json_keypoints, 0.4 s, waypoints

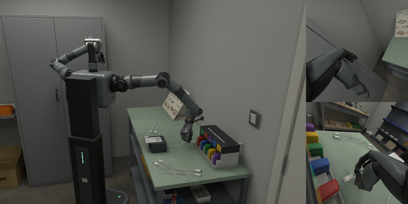R 91 -710 913, -9 -21 -97, -90 44 -2, 0, tips 14 39 107, 24 49 109, 6 45 63, -14 43 56. L 521 207 1385, 0 0 -100, -100 0 0, 96, tips 17 13 122, 29 -106 123, 6 -107 125, -18 -107 121. Base. Camera -1366 -862 1668, 92 27 -30, 28 -96 1
{"right": {"points": [101.2, -685.3, 1029.4, 99.9, -714.7, 912.7, 81.9, -705.8, 912.4], "thumb": [14.2, 39.0, 106.9], "index": [24.1, 48.8, 109.3], "middle": [5.6, 44.8, 63.0], "ring": [-13.6, 43.2, 55.9]}, "left": {"points": [521.3, 206.7, 1504.8, 463.2, 206.7, 1384.8, 579.2, 206.7, 1384.7], "thumb": [16.9, 12.7, 121.9], "index": [29.1, -106.0, 123.5], "middle": [5.6, -106.9, 124.6], "ring": [-18.0, -107.0, 121.0]}, "base": [0.0, 0.0, 0.000]}

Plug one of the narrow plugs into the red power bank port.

{"right": {"points": [104.3, -695.8, 1029.2, 109.3, -729.4, 913.7, 90.8, -720.9, 912.2], "thumb": [18.3, 45.9, 103.9], "index": [23.6, 40.7, 103.2], "middle": [5.6, 44.9, 62.9], "ring": [-13.5, 43.2, 55.8]}, "left": {"points": [521.2, 207.0, 1504.8, 463.1, 207.0, 1384.8, 579.1, 207.0, 1384.7]}}
